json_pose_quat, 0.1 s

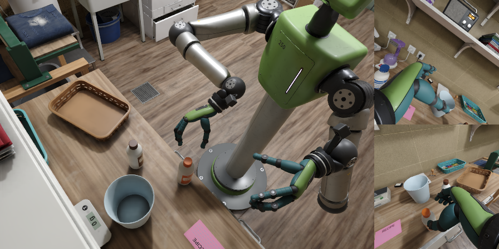R 533 97 205, 36 56 -75, 84 -55 0, 59, tips 15 10 124, 21 84 126, 4 84 125, -12 85 122, -27 87 110. L 494 316 378, 76 -60 -27, -64 -76 -13, 96, tips 15 12 123, 21 -106 124, 4 -106 125, -13 -107 122, -28 -104 102. Camera 785 410 913, -32 -45 -83, -89 45 10
{"right": {"position": [0.533, 0.097, 0.205], "rotation": [0.170, -0.821, -0.445, -0.313], "gripper": 0.059, "thumb": [0.015, 0.010, 0.124], "index": [0.021, 0.084, 0.126], "middle": [0.004, 0.084, 0.125], "ring": [-0.012, 0.085, 0.122], "little": [-0.027, 0.087, 0.110]}, "left": {"position": [0.494, 0.316, 0.378], "rotation": [0.160, 0.733, -0.310, 0.583], "gripper": 0.096, "thumb": [0.015, 0.012, 0.123], "index": [0.021, -0.106, 0.124], "middle": [0.004, -0.106, 0.125], "ring": [-0.013, -0.107, 0.122], "little": [-0.028, -0.104, 0.102]}}

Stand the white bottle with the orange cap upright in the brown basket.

{"right": {"position": [0.542, 0.108, 0.189], "gripper": 0.050, "thumb": [0.015, 0.015, 0.124], "index": [0.021, 0.080, 0.126], "middle": [0.004, 0.079, 0.125], "ring": [-0.012, 0.080, 0.122], "little": [-0.027, 0.083, 0.110]}}
